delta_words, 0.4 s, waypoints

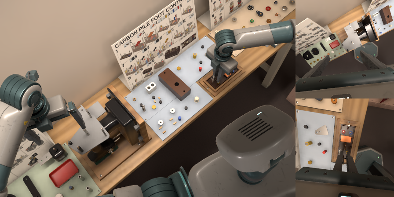R 202 1215 687, 0 100 0, 64 0 -77, 14. L -338 860 320, 0 100 0, 94 0 33, 128. Base. Camera 1260, -8 90 44, 100 9 0

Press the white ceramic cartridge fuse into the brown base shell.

R down 12 near 1 tipaway 0 close 1 L away 1 tipaway 0 B500500500
